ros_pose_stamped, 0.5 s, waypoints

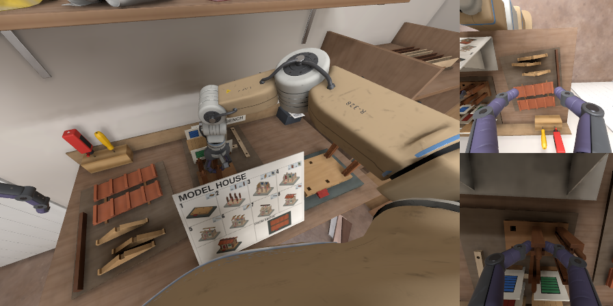R 430 -112 122, 0 0 -100, -1 100 0, 14, tips 0 -13 145, 0 17 146. L 308 296 366, 0 0 -100, -1 100 0, 60, tips 0 38 146, 0 -38 147. Base. Head -21 50. Camera 88 -26 644, 60 -23 -77, -36 -93 0
right_pose: {position: {x: 0.4298, y: -0.1118, z: 0.1216}, orientation: {x: -0.004, y: 1.000, z: 0.000, w: 0.001}}
right_gripper: {position: 0.0140}
right_thumb: {thumb_x: 0.0000, thumb_y: -0.0134, thumb_z: 0.1448}
right_index: {index_x: 0.0000, index_y: 0.0172, index_z: 0.1460}
left_pose: {position: {x: 0.3077, y: 0.2963, z: 0.3659}, orientation: {x: -0.003, y: 1.000, z: -0.002, w: 0.001}}
left_gripper: {position: 0.0596}
left_thumb: {thumb_x: 0.0000, thumb_y: 0.0383, thumb_z: 0.1462}
left_index: {index_x: 0.0000, index_y: -0.0379, index_z: 0.1468}
base: {forward: 0.0000, left: 0.0000, turn_left: 0.000}
head: {pan: -0.370, tilt: 0.873}

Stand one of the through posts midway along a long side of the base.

right_pose: {position: {x: 0.4283, y: -0.1434, z: 0.1816}, orientation: {x: 0.002, y: 1.000, z: 0.001, w: -0.004}}
right_gripper: {position: 0.0000}
right_thumb: {thumb_x: 0.0000, thumb_y: 0.0124, thumb_z: 0.1311}
right_index: {index_x: 0.0000, index_y: -0.0223, index_z: 0.1225}
left_pose: {position: {x: 0.3077, y: 0.2969, z: 0.3658}, orientation: {x: -0.003, y: 1.000, z: -0.002, w: 0.001}}
left_gripper: {position: 0.0601}
left_thumb: {thumb_x: 0.0000, thumb_y: 0.0383, thumb_z: 0.1467}
left_index: {index_x: 0.0000, index_y: -0.0385, index_z: 0.1469}
